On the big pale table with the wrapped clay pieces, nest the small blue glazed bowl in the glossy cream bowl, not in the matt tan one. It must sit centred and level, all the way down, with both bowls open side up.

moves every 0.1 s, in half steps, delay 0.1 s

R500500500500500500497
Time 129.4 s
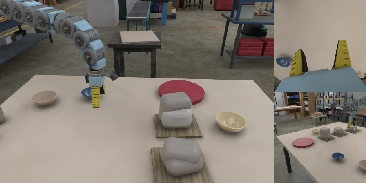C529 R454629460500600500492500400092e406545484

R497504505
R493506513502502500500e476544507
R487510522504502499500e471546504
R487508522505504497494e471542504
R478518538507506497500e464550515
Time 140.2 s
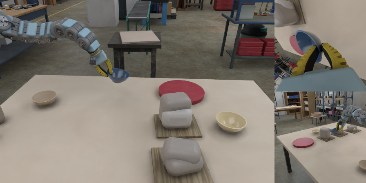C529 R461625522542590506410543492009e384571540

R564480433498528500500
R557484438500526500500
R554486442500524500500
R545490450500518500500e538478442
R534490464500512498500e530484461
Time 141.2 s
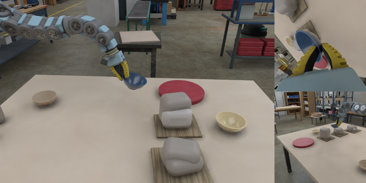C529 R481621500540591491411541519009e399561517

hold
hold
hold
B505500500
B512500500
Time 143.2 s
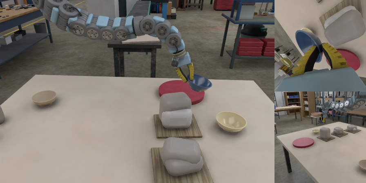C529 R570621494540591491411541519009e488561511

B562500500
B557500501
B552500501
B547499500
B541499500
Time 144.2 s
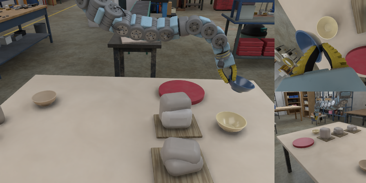C529 R615620491540591492411540519009e533561507

hold
hold
hold
hold
R500504500
R500516500e500518500
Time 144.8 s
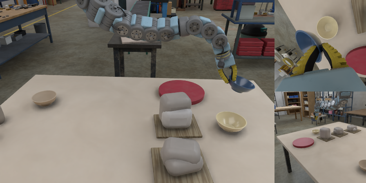C529 R614621491540591492411540519009e532561507

R500532500e500536500
R500546500e500546500
R502550500e500548500
R500548500e498548502
R498544502e498546502
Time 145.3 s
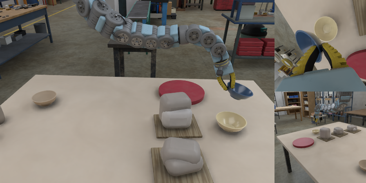C529 R614634491540591492411540519009e532573507

R500540500e500544502
R502532500e502540502
R502516500e501526504
Re500510502
hold
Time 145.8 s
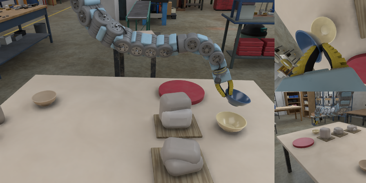C529 R614640491540591492411541519009e532581508

hold
hold
R500502500
R496514497500500502500
R493530494
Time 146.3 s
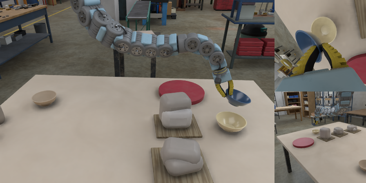C529 R614642491539592491410540519009e533581507

R489550492501502504500
R486564491502502509500
R487562491
R491558494500500502500
R496554497
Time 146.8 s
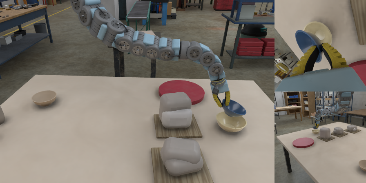C529 R611659488534594492408535520009e534584502

R502548500
R498544500
R500538502
R500528500
R502518498
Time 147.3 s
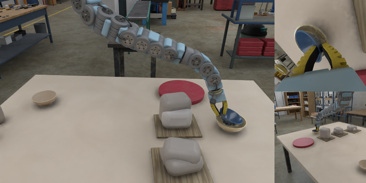C529 R611670488534594491409535520009e538584500

R498520502
R502514500500502500510
R502508500
R502502500500500500500
hold
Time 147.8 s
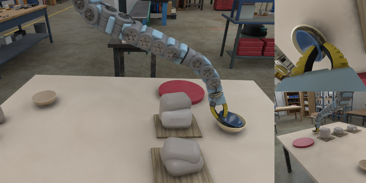C529 R611673489534594492409535521017e540584501

hold
hold
R500488500496490501510
R500476500491480502514
R504472499487474502500
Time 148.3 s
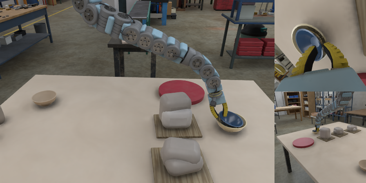C529 R611671488534594491407535513032e541580500

R506474501485468503503
R504476501485466505500
R506476501485466503500
R504486503487468505500
R505494503485468505503
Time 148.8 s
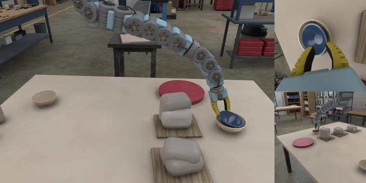C529 R612665489534593488407531478037e544571500

R508496502485466503500
R504500501485466503500
R502500498485468503500
R504500501485468503503
R506502501485468503500
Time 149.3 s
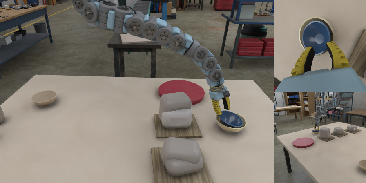C529 R614665489536592486419523446045e545571501

R506502501485468503500
R504502503485466503500
R504502503485466503503
R504504503485468503500
R504502501483468503500
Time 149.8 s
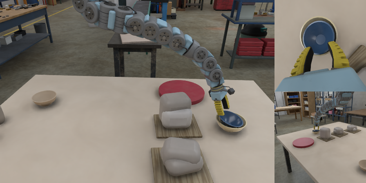C529 R615666490538591484440511420049e545572503

R502502500483468503500
R504504501485470503500
R502508500491478502500
R502512500496488501500
R502514498
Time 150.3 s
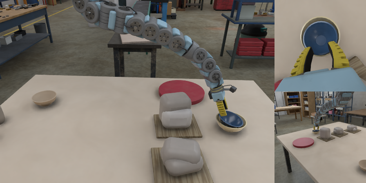C529 R616667489540590483461500408049e544575503

R500518502
R498518500
R502514498
R500512498
R496508497
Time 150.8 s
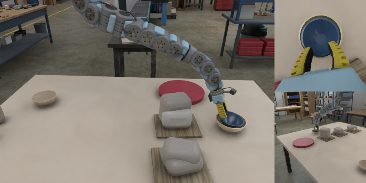C529 R616671490540590483461500408049e542582505

hold
hold
hold
R500484500
R500464500500500500518
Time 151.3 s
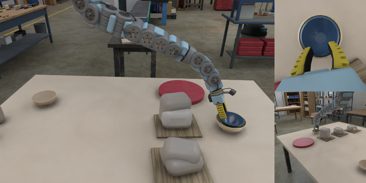C529 R616670490540590483461500408049e542580504

R500446498
R500434500502500500532
R500424500
R500416500502500502512
R502426498
